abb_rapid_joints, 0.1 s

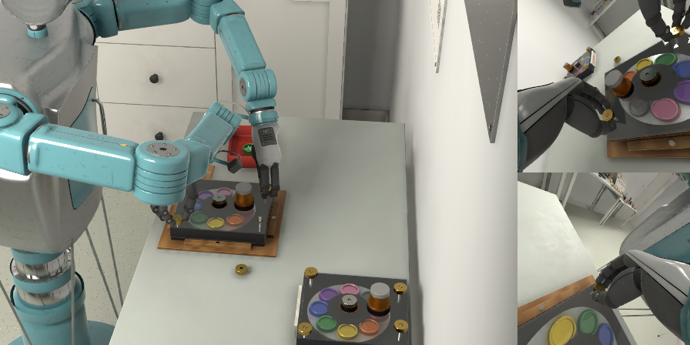R joints 94 13 -101 95 114 -100 -124, 350 -74 59, 0 -1 -100, -89 -46 0, 15, tips 15 32 124, 23 61 125, 6 63 124. L joints 102 31 -112 95 94 -33 -6, 519 52 58, 0 1 -100, -39 92 1, 24, tips 15 -27 124, 24 -67 125, 7 -65 124. Torso joints 268. Base. Camera 690 -1465 1150, -10 82 -57, 99 12 -1
T_ROB_R: MoveAbsJ [94.0,12.6,-101.1,94.9,114.1,-99.8,-124.1], vmax, fine, tool0;
T_ROB_R: g_MoveTo 15.3;
T_ROB_R: Set_thumb [15.2,31.7,123.9];
T_ROB_R: Set_index [23.2,61.2,124.9];
T_ROB_R: Set_middle [5.7,62.8,124.0];
T_ROB_L: MoveAbsJ [102.5,31.0,-112.1,95.2,94.3,-33.1,-5.5], vmax, fine, tool0;
T_ROB_L: g_MoveTo 24.0;
T_ROB_L: Set_thumb [14.8,-27.4,124.4];
T_ROB_L: Set_index [23.7,-67.4,124.9];
T_ROB_L: Set_middle [6.6,-65.4,124.5];
Set_torso [268.3];
Set_base [0.0,0.0,0.0];

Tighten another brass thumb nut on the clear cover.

T_ROB_R: MoveAbsJ [93.6,16.8,-100.1,95.5,117.6,-93.6,-113.5], vmax, fine, tool0;
T_ROB_R: g_MoveTo 0.3;
T_ROB_R: Set_thumb [18.2,55.3,115.1];
T_ROB_R: Set_index [21.5,50.7,121.3];
T_ROB_R: Set_middle [5.4,53.5,120.2];
T_ROB_L: MoveAbsJ [103.4,31.4,-112.8,101.9,69.9,-35.6,31.2], vmax, fine, tool0;
T_ROB_L: g_MoveTo 25.4;
T_ROB_L: Set_thumb [15.1,-26.3,124.4];
T_ROB_L: Set_index [23.7,-66.6,124.9];
T_ROB_L: Set_middle [6.6,-66.3,124.4];
Set_torso [267.3];
Set_base [-0.1,0.0,0.0];
